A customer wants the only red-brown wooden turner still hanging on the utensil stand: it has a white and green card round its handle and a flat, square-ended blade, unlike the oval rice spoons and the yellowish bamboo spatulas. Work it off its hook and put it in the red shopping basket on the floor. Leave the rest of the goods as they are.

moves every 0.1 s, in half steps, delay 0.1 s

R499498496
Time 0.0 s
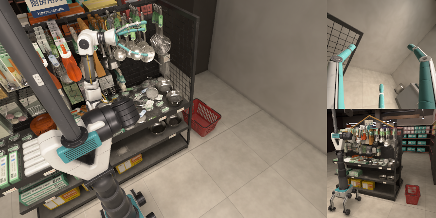C545 R468611497599507515515496401175t500404700i583548700m417548700e393689446

R501494489501502502500t500506500i495497500m505497500
R504490476504506502500t500512500i490494500m510494500
R508482458508514504500t500511500i490494500m510494500
R510478439511520507500t500511500i491495500m509495500
R512472422513528510500t500511500i490495500m510495500
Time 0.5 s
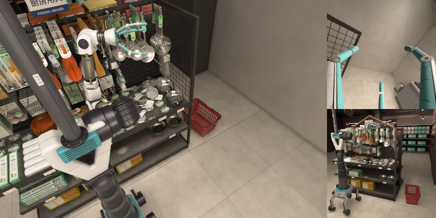C545 R469610494599508512512498401156t500416700i573542700m427542700e392688447

R512468405515534513500t500511500i491495500m509495500
R509468394517538515500t500511500i491495500m509495500e502454532
R504468388518542514500t500511500i491494500m509494500
R500470386517544512500t500511500i491494500m509494500
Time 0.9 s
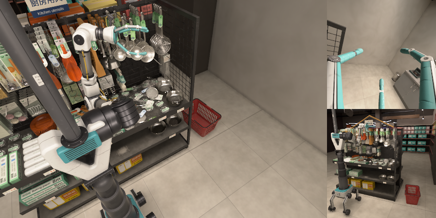C545 R471606479599514495494506400128t500430700i561536700m439536700e391682450

R494470385517544512500t500511500i490494500m510494500
R487470386517544512500t500511500i490495500m510495500
R481470385517544512500t500511500i490495500m510495500
R476470384516546510500t500512500i490494500m510494500e512446531
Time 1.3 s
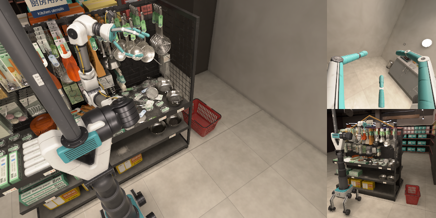C545 R470602459594523473470515406097t500446700i548528700m452528700e392673455

R473470384516546510500t500512500i490494500m510494500e515448532
R468472385516546510500t500511500i490494500m510494500e517448532
R464472386517546509500t500505500i495497500m505497500
R457474386517546509500t500503500i495497500m505497500
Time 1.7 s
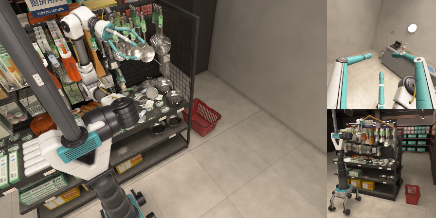C545 R465598439582532453446521419067t500462700i535520700m465520700e393664460

R452476387517546509500t500505499i495497499m505497499
R448482391517544509500t500509498i489494498m511494498
R444488396519544511500t500499500i501500500m499500500e515448519
R438494401519544511500i503502501m497502501e516450518
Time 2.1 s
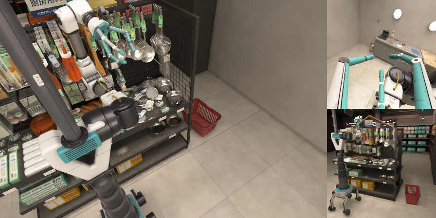C545 R456595420566542438426525438050t500469699i527516699m473516699e394654463

R434500409520544512500e519450518
R430506417521542514500e518458516
R425514427521542514500
R421520435522542516500i501500500m499500500
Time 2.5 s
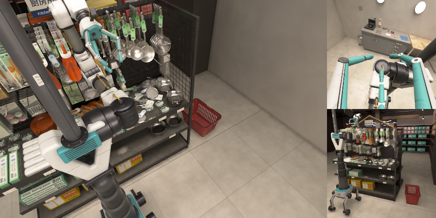C545 R444596404547554430412526461057t500465700i530517700m470517700e396645465

R417524446522540516500
R415528460525540516500
R414532471525538516500
R412536482528538516500e556478535
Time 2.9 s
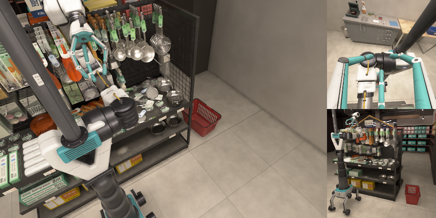C545 R431600396528565429404522482058t500465700i531517700m469517700e397639466

R413538492528536516500e599472555
R411542506529536518500e626468564
R412544518531536517500e623464553
R413544528531536517500e610466540
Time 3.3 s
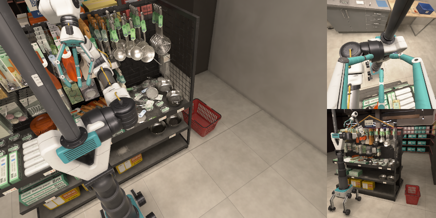C545 R412608394505578438401513509058t500465700i531517700m469517700e409634472

R413544532531536514500e602462529
R416546538531536514500e608460525
R416546543533534513500e610450518
R419544549534534511500e620442513
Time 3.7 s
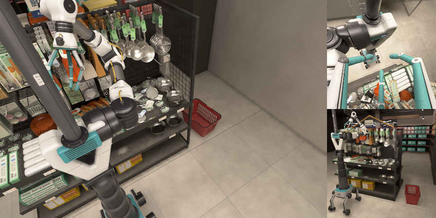C545 R399616400489587452404504528058t500465700i531517700m469517700e426627478

R422544553534534511500e614436502
R423544558534534511500e609430493
R424544559533534513500e593438488
R426542561533534513500e576440484
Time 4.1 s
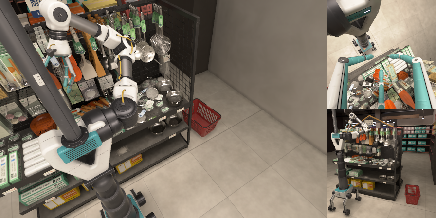C545 R383625412476594476413489547058t500465700i531517700m469517700e444616478

R426542561534534514500e552448482
R427540562535534513500e526462487
R427540562535532513500e503474490
R426540561534532514500
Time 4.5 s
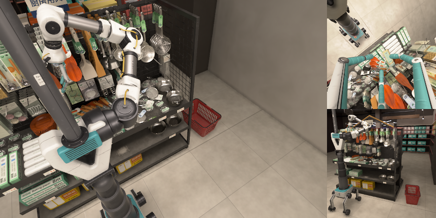C545 R371632423468595497423476559058t500465700i531517700m469517700e452606475

R426540561534532514500
R426542561535532516500
R426542561535530516500
R427544562535530516500
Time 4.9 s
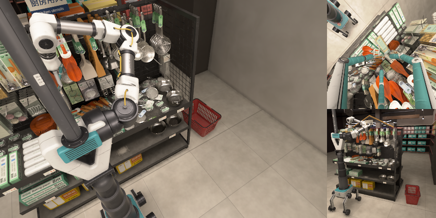C545 R359639436463590522437459565058t500465700i531517700m469517700e447603474

R428546561534530514500
R436544558531528514500
R445540550527524512500
R458530540523520510500
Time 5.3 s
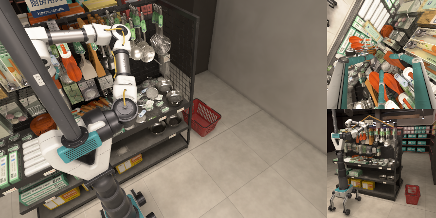C545 R347646449462581545453441565058t500465700i531517700m469517700e438601472

R469524532519516508500
R480514520512510506500
hold
hold
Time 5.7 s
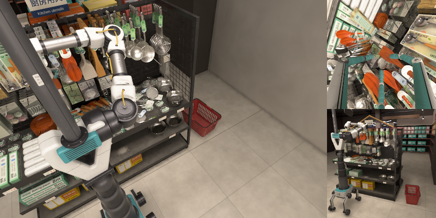C545 R339651458464571560464430562058t500465700i531517700m469517700e432601471

hold
hold
hold
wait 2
R498498494
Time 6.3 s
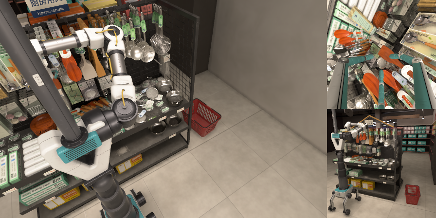C545 R339652459464571561465429561058t500465700i531517700m469517700e432601471

R498496491
hold
hold
R499498496
hold
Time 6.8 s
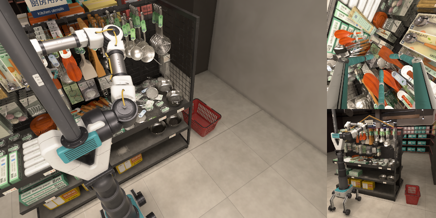C545 R339651458464571561465429561058t500465700i531517700m469517700e432601471

hold
R492502506
R486504518
R477508533
R470510546
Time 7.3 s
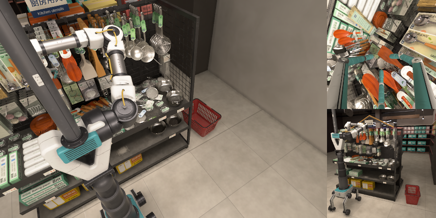C545 R338652460464571561465429561058t500465700i531517700m469517700e432602472

R462514555502502499500
R458516560
R458516560
R464514554
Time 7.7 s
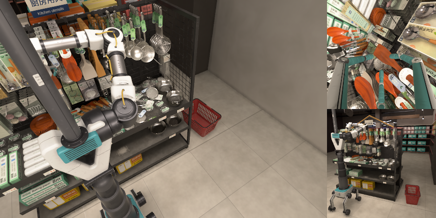C545 R333654468465571561465429562058t500465700i531517700m469517700e431605473

R472510545
R477504536
R479502529
R480500526
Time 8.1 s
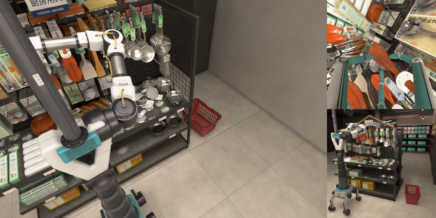C545 R327657478465571561465429562058t500465700i531517700m469517700e431608474

R481500525
R483500521
R490500513
hold
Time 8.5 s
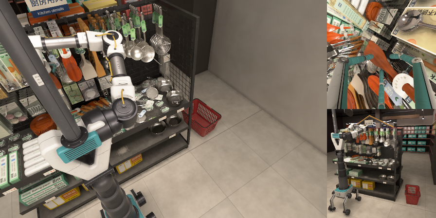C545 R324657483465571561465429562058t500465700i531517700m469517700e430609474

hold
Rt500503500i497499500m503499500
Rt500508500i492496500m508496500
Rt500512500i489494500m511494500
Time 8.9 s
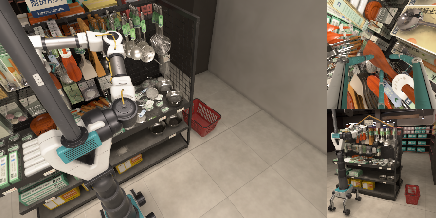C545 R324657483465571562465429561054t500467700i529517700m471517700e430609474

Rt500512500i489494500m511494500
Rt500502499i497498499m503498499
Rt500506498i492495497m508495497
Rt500504500i497498500m503498500
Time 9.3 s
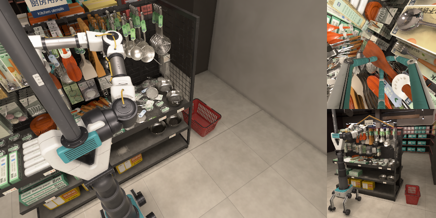C545 R324657483465571562465429561030t500478699i518511699m482511699e430609474

Rt500504500i495497499m505497499
Rt500507498i490494497m510494497
Rt500513496i484491494m516491494
Ri487492495m513492495
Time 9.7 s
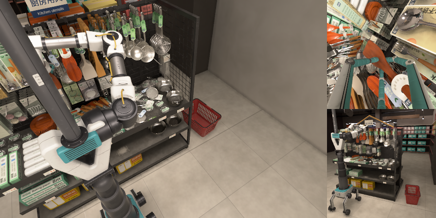C545 R324657483465571562465429561016t500483698i512507698m488507698e430609474

Rt500507498i494495498m506495498
Rt500503500i500498500m500497500
hold
Rt500501501i502499501m498498501
Rt500500501i503499501m497499501
Rt500499500i504500501m496500501
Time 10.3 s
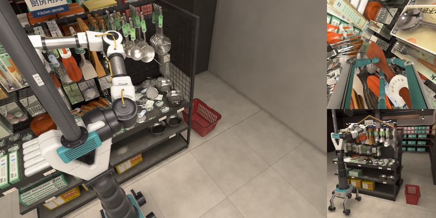C545 R324657483465571561465429562009t500486698i507506697m493506697e430609474

R501498494t500499500i505500501m495500501
R501498492t500499500i504501501
R506498485i501500501m499500501
R511496479
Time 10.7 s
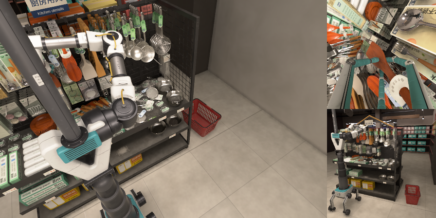C545 R324657483465571562465429561015t500485699i512507699m488507699e430609474

R515496473i501500500m499501500
R515496470i502501500m498501500
R515498468i501500500m499500500
R515498468i501500500m499500500
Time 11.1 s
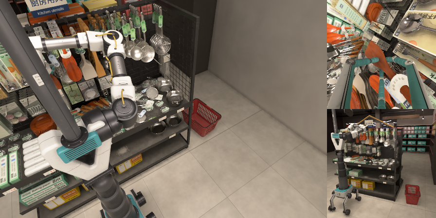C545 R326657480465571562465429561018t500484699i513508699m487508699e431608474

R514498469t500504499i495497498m505497498
R513498472t500509498i489493496m511493496
R511496476t500514496i483490494m517490494
R510494480
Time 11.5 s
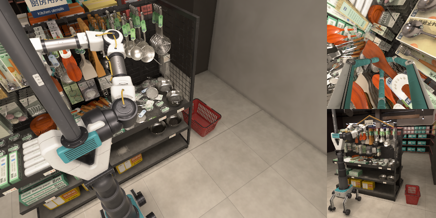C545 R328657476465571562465429561016t500485699i512507699m488508699e431607474

R508490481i486489494m513488494
R508486481i488488494
R508484481i488487494m511487494
R508482481
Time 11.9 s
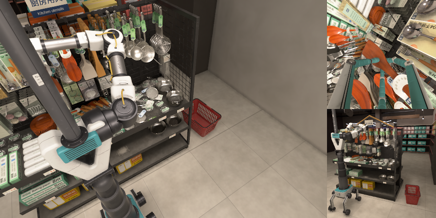C545 R330656472465571561465430562012t500486698i509508699m491508699e431606473

R510484480
R511484476t500511497i490493496m511493496
R515488470
R517490464
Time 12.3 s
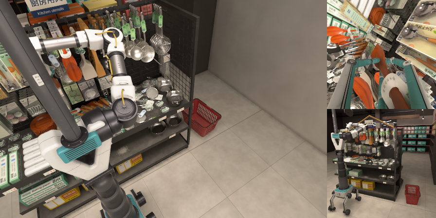C545 R331654470465571561465429562003t500488698i505504697m495504697e431605473

R524490453
R533490438e504478492
R541490422e502468486
R550490408e505444473
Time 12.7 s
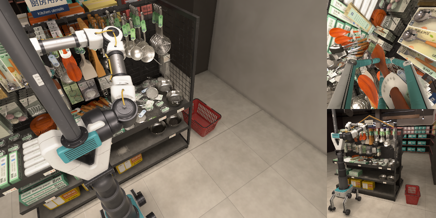C545 R335652463465571562465429561003t500489698i505504697m496505697e431602472

R555490401e504436466
R557490397e505420455
R556490400e501430456
R552490408e500438457
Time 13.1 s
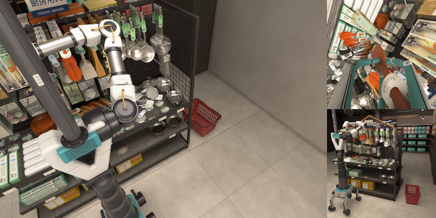C545 R343651450465570562465429561003t500489698i505504697m496505697e431592466

R544492420e502442458
R535494437e506448462
R524496456e506464472
R513496475
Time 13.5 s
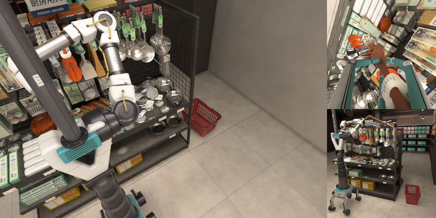C545 R352650434465570562465429561003t500489698i505504697m496505697e430581458

hold
hold
hold
R499498496 B500499500
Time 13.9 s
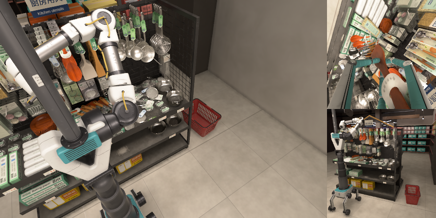C545 R354649431465571562465429561003t500489698i505504697m496505697e430578456

B499496500
B498491500
B496486500
B495480500
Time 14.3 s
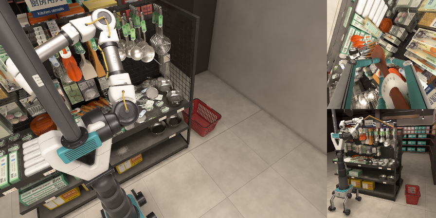C545 R354649431465571562465429561003t500489698i505504697m496505697e432579456

B494475500
B493471500
B492467500
B491462500
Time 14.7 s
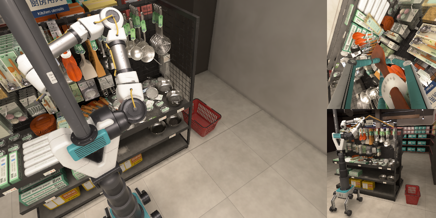C545 R364649435465571562465429561003t500489698i505504697m496505697e441579460

B489458500
B488454500
B487450500
B487446500
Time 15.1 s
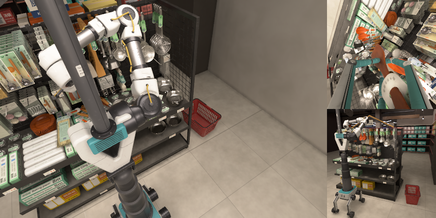C545 R380649441465571562465429561003t500489698i505504697m496505697e457579466

B486443500
B485439500
B484436500
B483433500
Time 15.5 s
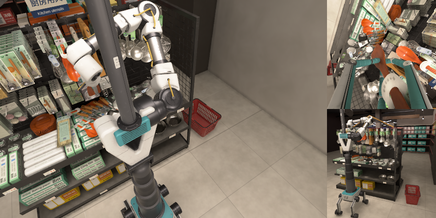C545 R402649449465571562465429561003t500489698i505504697m496505697e479579474

B483431500
B482429500
B482427499
B481425499
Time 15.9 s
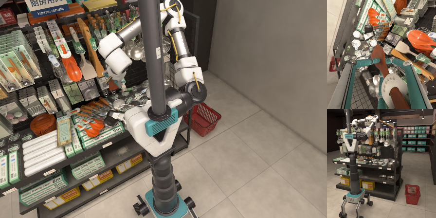C545 R429649459465571562465429561003t500489698i505504697m496505697e506579484

B481424500
B481423500
B481423500
B481422500
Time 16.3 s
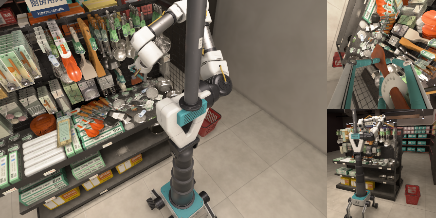C545 R456649469465571562465429561003t500489698i505504697m496505697e537579495

B480422500
B480422500
B481423500
B482424500
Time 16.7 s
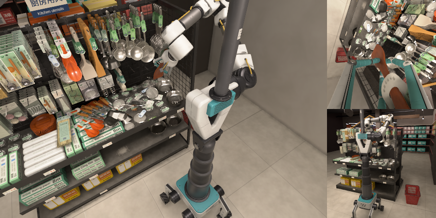C545 R491649481465571562465429561003t500489698i505504697m496505697e567579506

B482426500
B481428500
B482429500
B483431500
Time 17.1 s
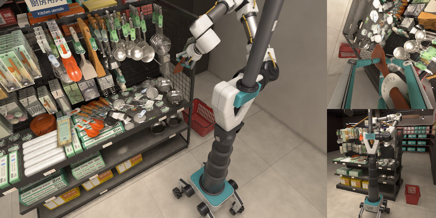C545 R517649491465571562465429561003t500489698i505504697m496505697e597579517

B484434500
B484437500
B485440499
B486443499
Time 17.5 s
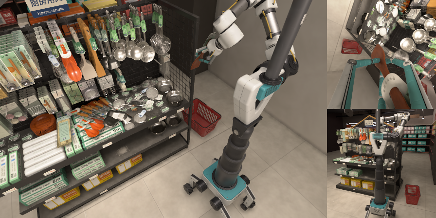C545 R547649502465571562465429561003t500489698i505504697m496505697e623579526

B487446500
B487450500
B488454500
B489459500
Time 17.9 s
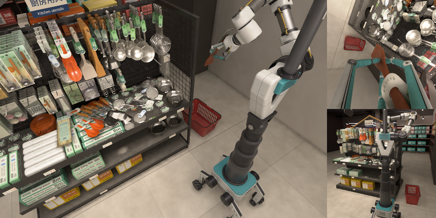C545 R568649510465571562465429561003t500489698i505504697m496505697e644578534

B491463500
B492468500
B493472500
B494477500
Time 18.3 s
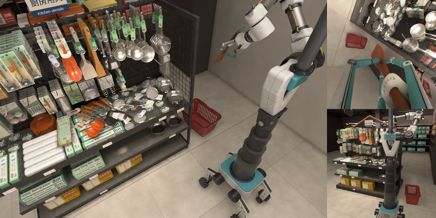C545 R582649515465571562465429561003t500489698i505504697m496505697e659578540

B496482500
B497487500
B498491500
hold
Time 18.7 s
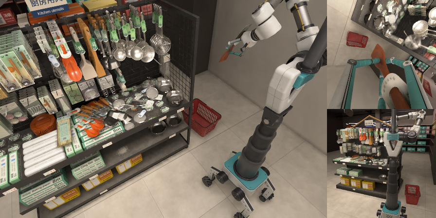C545 R591649518465571562465429561003t500489698i505504697m496505697e666578542

B503496500
B508491501
B514483502
B519475503
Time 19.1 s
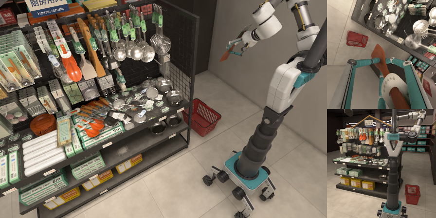C545 R592649519465570562465429561003t500489698i505504697m496505697e668578545

B525468503
B530462503
B534457504
B538453505
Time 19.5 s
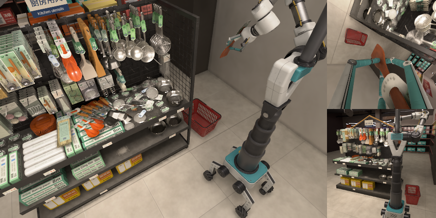C545 R596649534465571562465429561003t500489698i505504697m496505697e674579560

B541450505
B544447505
B546444506
B547442506
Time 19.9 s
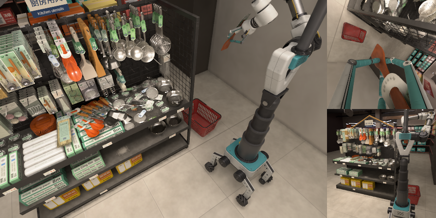C545 R603649558464571561464429561003t500489698i505504697m496505697e679579585

B547442506
B547443506
B546444506
B543446505
